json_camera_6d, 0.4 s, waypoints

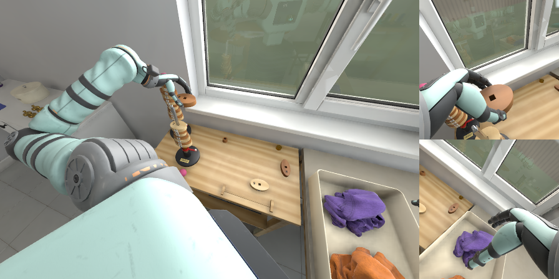R 483 185 305, -15 56 81, 35 -74 57, 77, tips 12 -5 105, 18 84 105, 4 84 105. L -89 -148 501, 52 67 53, -35 74 -58, 53, tips 13 -7 104, 18 -73 105, 3 -73 105. Base. Head 51 49. Camera 679, -4 -63 -78
{"right": {"position": [0.483, 0.185, 0.305], "rotation": [-0.925, -0.370, 0.088, 0.350, -0.740, 0.574], "gripper": 0.077, "thumb": [0.012, -0.005, 0.105], "index": [0.018, 0.084, 0.105], "middle": [0.004, 0.084, 0.105]}, "left": {"position": [-0.089, -0.148, 0.501], "rotation": [0.780, -0.118, -0.615, -0.346, 0.737, -0.581], "gripper": 0.053, "thumb": [0.013, -0.007, 0.104], "index": [0.018, -0.073, 0.105], "middle": [0.003, -0.073, 0.105]}, "base": [0.000, 0.000, 0.000], "head": [0.884, 0.852]}

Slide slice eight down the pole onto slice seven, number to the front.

{"right": {"position": [0.483, 0.186, 0.305], "rotation": [-0.925, -0.370, 0.087, 0.350, -0.740, 0.574], "gripper": 0.077, "thumb": [0.012, -0.005, 0.105], "index": [0.017, 0.085, 0.105], "middle": [0.004, 0.084, 0.105]}, "left": {"position": [-0.093, -0.155, 0.501], "rotation": [0.788, -0.131, -0.602, -0.321, 0.746, -0.583], "gripper": 0.039, "thumb": [0.014, -0.028, 0.101], "index": [0.017, -0.059, 0.104], "middle": [0.003, -0.064, 0.104]}, "base": [0.000, 0.000, 0.000], "head": [0.884, 0.852]}
